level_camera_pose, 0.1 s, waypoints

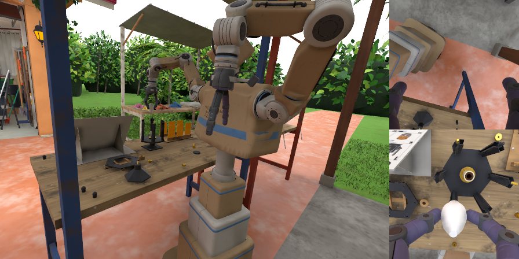R -294 191 1319, -1 100 -1, 68 1 74, 29, tips 0 -24 146, 0 22 147. L 76 105 502, 0 100 0, -40 0 -92, 126, tips 0 75 146, 0 -74 147. Base. Camera 515, 2 24 97, 100 -9 0
R426548580499600499568501574029t500500500i500500500 L519526375500600500460500408126t500500500i500500500 B500500500

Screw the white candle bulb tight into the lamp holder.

R427548590499600500565501576015t500511497i500484495 L519526375501600500459500409126t500501500
